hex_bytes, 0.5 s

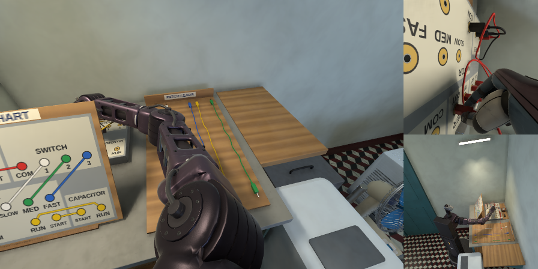R -484 427 505, -49 67 56, -78 -6 -62, 0, tips 10 31 103, 13 50 106, 6 38 53, -9 36 47, -18 35 43. Base. Head -80 42. Camera 484, 0 67 74, 100 0 0

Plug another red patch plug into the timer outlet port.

7DB8056B37F87F9808D7D8037348307E48D98208007F38348017DD8387F97F7828800800800800800
